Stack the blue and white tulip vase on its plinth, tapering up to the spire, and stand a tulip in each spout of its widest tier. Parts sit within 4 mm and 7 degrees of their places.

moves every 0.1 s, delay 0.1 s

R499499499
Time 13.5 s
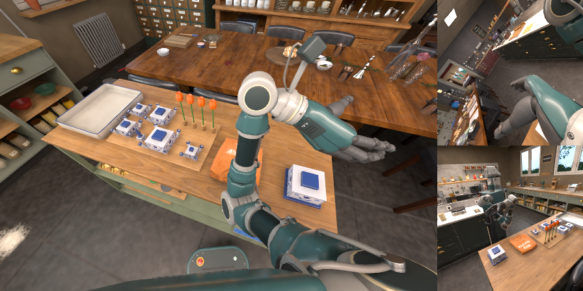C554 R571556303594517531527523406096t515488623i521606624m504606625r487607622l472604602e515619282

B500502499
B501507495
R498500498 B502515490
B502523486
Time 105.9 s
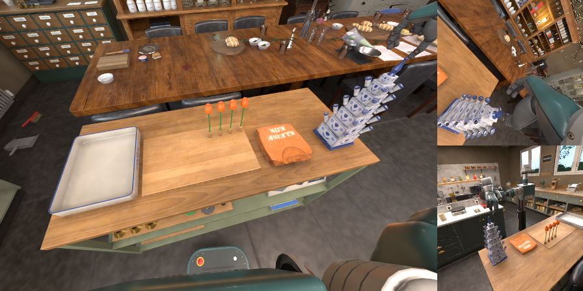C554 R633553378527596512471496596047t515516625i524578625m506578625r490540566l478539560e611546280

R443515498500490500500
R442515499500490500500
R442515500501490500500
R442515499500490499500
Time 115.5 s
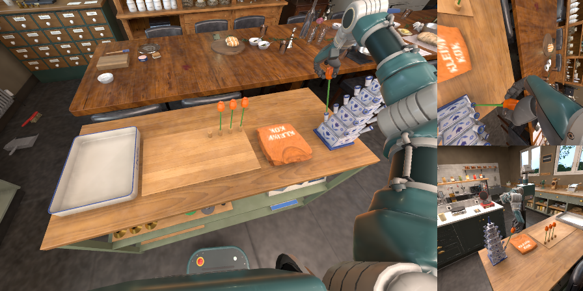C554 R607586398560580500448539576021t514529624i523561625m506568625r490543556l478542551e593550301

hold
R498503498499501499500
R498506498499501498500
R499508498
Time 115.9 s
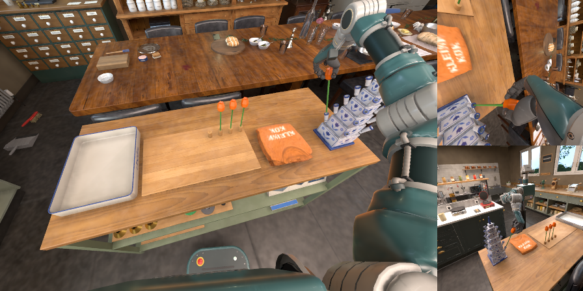C554 R606587398560580498448540576021t514529624i523561625m506568625r490543556l478542551e593551301

R501508497
R504510495500500500500
R505513495
R505515495
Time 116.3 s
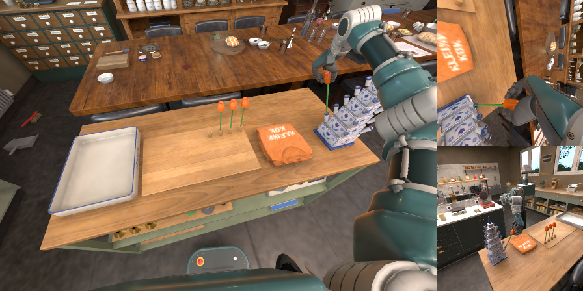C554 R608591397561579498449541576021t514529624i523561625m506568625r490543556l478542551e594552301

R504514495
R502508496
hold
hold
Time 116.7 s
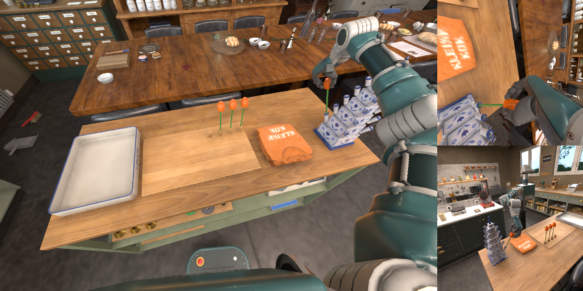C554 R610596396561579498449541576021t514529624i523561625m506568625r490543556l478542551e595555299

hold
Ri500496499m500488495
hold
R499498498
hold
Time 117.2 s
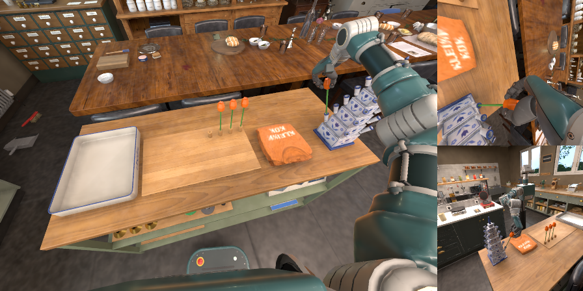C554 R610596396561579498449541575021t515529624i524561625m507568625r490543556l478542551e595555299

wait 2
R499500498t500508498i499498499m500494498
R499501498t500501500i500500501m500499500
R499501498t500499500i500501500m500501500
Rt500499500i500502500m500501500
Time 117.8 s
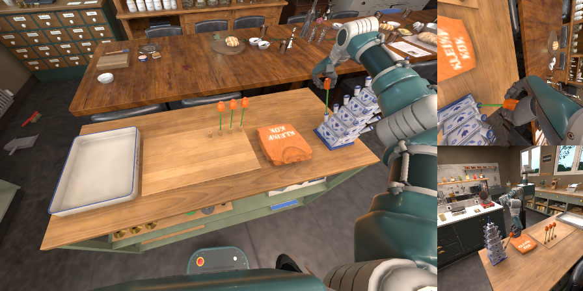C554 R610596396561579498449541576024t514527625i524562625m507570625r490543556l478542551e595555299

R499499498t500498500i500503500m500502500
R498497498t500498500i500503500m500503500
R495490500t500491500i500510500m500508500r500499504l500499503e496492504
R491482502t501489500i500513500m500509500
R484473503m500506500r500497504l501498506
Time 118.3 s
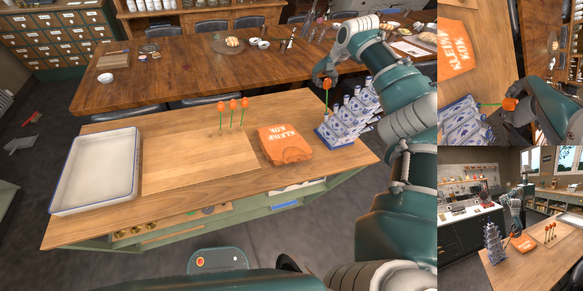C554 R608593397561579498449541576041t514519625i524573625m507578626r490542559l478541553e595552300

R475471502501498501500i500506500m500501500r500499505l500499503
R462480497503496502500r500499505l500500503
R451494492504493503500r500500504l500500502
R446502488505492504500
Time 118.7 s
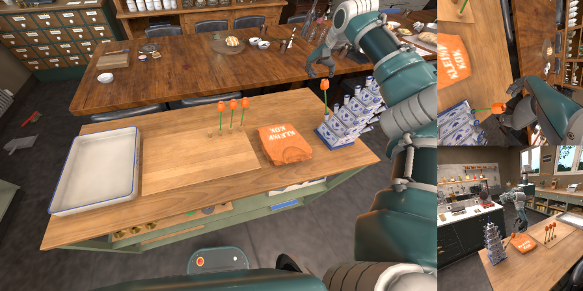C554 R594585397559581504444537574048t515515625i524578625m507579626r490540565l478540557e595551299

R444504488505492504500l500500502
R443505487505492504500r500500501e505506496
R443505488505491505500l501500501
R444504488505491505500
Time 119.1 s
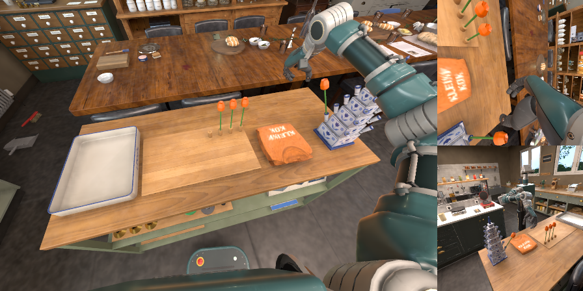C554 R571587392553583517433528569049t515515625i524578625m507579626r490540566l478540559e598554297

R444505488505492505500
R444505488505492504500
R444505488505491504500
R444504488505491504500e492505507
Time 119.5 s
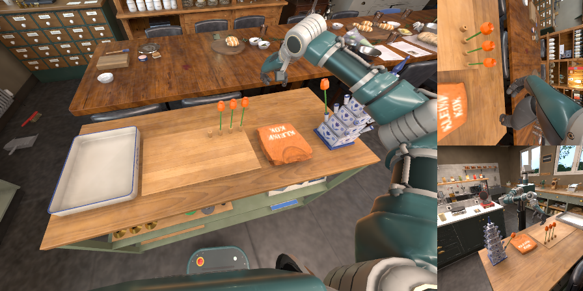C554 R548589388545585530423519562049t515515625i524578625m507579626r490540566l479540559e596557298

R444505488505492504500
R444505488505492504500
R444505488505491505500
R444505488505491505500
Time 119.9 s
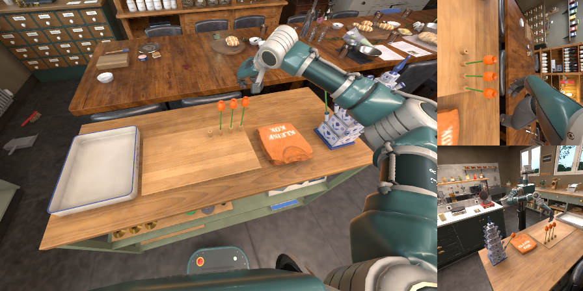C554 R525591384535585540416510553049t515515625i524578625m507579626r490540566l479540559e592560302

R445505488505492504500
R448509489505492504500
R453512490505493504500e483510509
R471517493503495502500
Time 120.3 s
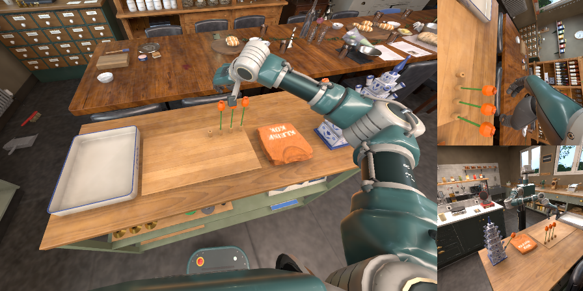C554 R505593380526583549410502545049t515515625i524578625m507579626r490540566l479540559e586563306

R487517496
R498513498
hold
hold
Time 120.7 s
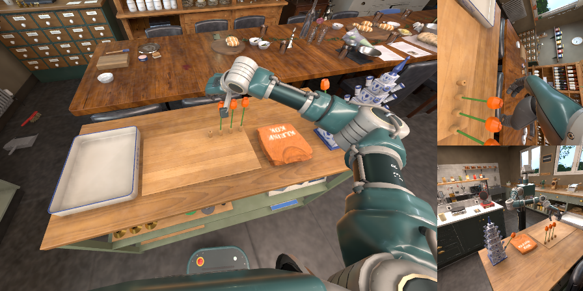C554 R500600379523583551409500542049t515515625i524578625m507579626r490540566l479540559e583567307

hold
R499506499
R499513499
R499521499
R499523499t500503500i500497500m500497500
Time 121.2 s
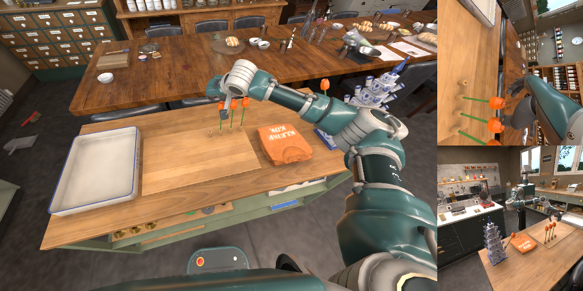C554 R500603379523583551409500542049t515515625i524578625m507579626r490540566l479540559e583570306

R499521499t500505500i500495500m500494500
R498517499t500505500
R499509499t500505500i500496500m500494500
Rt500504500i500496500m500494500
